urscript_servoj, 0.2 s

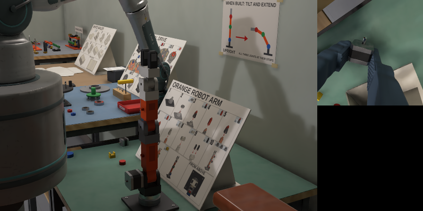R joints -24 73 82 0 25 160, 580 242 37, 0 0 -100, 70 -72 0, 34. Torso joints 300. Base. Camera -67 -1065 567, 43 86 -27, 89 -45 0
servoj([-0.4141, 1.2683, 1.4273, 0.0015, 0.4383, 2.7848])
rq_move(158)
set_torso([0.300])
set_base([0.000, 0.000, 0.0000])

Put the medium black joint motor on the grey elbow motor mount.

servoj([-0.4205, 1.1964, 1.4562, 0.0008, 0.4832, 2.6186])
rq_move(186)
